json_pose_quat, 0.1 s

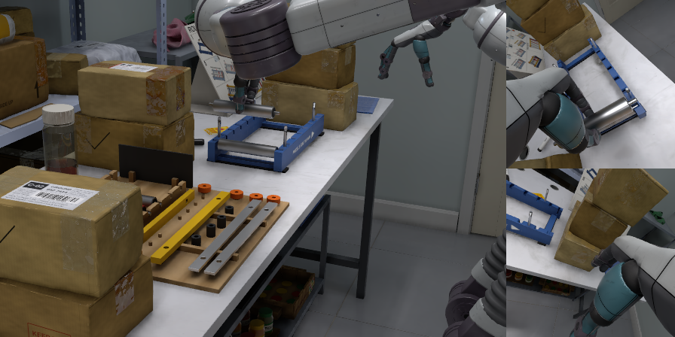R 304 -562 167, 0 0 -100, 94 -34 0, 119, tips 21 -14 152, 30 130 154, 6 130 155. L 646 -117 159, 1 18 -98, 6 98 18, 12, tips 21 -35 153, 23 -79 155, 9 -56 78. Base. Camera 146 1513 617, 26 -90 -34, -96 -29 3
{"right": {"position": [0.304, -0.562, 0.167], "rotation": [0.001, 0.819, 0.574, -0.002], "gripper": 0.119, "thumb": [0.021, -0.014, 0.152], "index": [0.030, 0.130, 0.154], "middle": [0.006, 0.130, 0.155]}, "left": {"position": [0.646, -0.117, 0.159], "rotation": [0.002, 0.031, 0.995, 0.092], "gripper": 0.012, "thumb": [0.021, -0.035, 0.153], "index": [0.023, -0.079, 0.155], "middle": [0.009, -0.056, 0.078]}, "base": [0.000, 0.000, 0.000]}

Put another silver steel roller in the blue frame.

{"right": {"rotation": [0.001, 0.819, 0.574, -0.001]}, "left": {"position": [0.639, -0.170, 0.150], "rotation": [0.004, 0.034, 0.995, 0.098], "gripper": 0.000, "thumb": [0.022, -0.049, 0.149], "index": [0.025, -0.063, 0.150]}}
